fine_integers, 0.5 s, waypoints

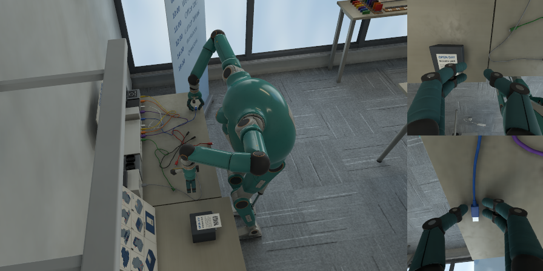R 286 -426 767, 0 -4 -100, 99 -10 1, 25, tips 0 -22 145, 12 20 146, -12 21 147. L 361 405 985, 1 -5 -100, 1 -100 5, 30, tips 0 24 145, 12 -23 146, -12 -23 146. Base. Camera 342 1481 2312, -4 -73 -69, -99 10 -5
28560,-42592,76684,23084,20830,-348,2521,0,-2171,14533,1151,2050,14637,-1152,2069,14655,36085,40477,98537,30906,102,101,3008,0,2429,14537,1152,-2285,14649,-1151,-2292,14635,0,0,0

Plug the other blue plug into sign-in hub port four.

28529,-42590,76571,23080,20836,-364,1393,0,-1590,14525,1151,1518,14619,-1152,1304,14659,36102,40450,98562,30909,101,100,3001,0,2409,14533,1152,-2294,14643,-1152,-2362,14625,9,-13,5
